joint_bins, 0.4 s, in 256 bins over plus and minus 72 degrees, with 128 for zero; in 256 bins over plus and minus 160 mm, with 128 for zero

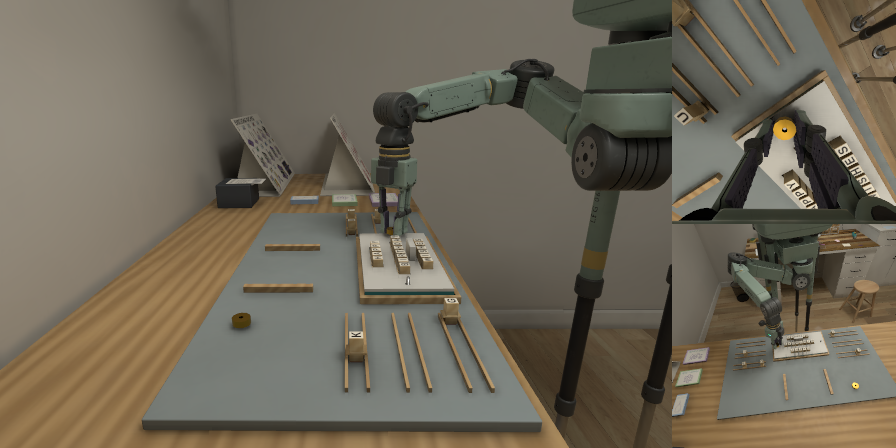R joints 104 109 -88 124 -73 81 157, 524 -254 62, 0 0 -100, -66 75 0, 26. Torso joints 616. Base. Camera 811 582 340, -18 -94 -30, -98 19 -2

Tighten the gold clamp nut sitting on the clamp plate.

128 128 128 128 128 128 125 86 128 128 128 128
